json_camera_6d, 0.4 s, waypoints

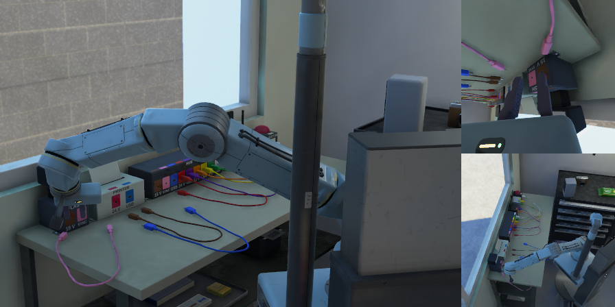R -384 143 1505, -10 68 73, -98 5 -18, 25. Base. Camera 651, 1 -96 -29
{"arm": {"position": [-0.384, 0.143, 1.505], "rotation": [0.158, 0.732, -0.662, -0.982, 0.050, -0.180], "gripper": 0.025}, "base": [0.000, 0.000, 0.000]}

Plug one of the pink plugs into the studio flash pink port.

{"arm": {"position": [-0.407, 0.162, 1.477], "rotation": [0.117, 0.746, -0.656, -0.990, 0.035, -0.137], "gripper": 0.025}, "base": [0.000, 0.000, 0.001]}
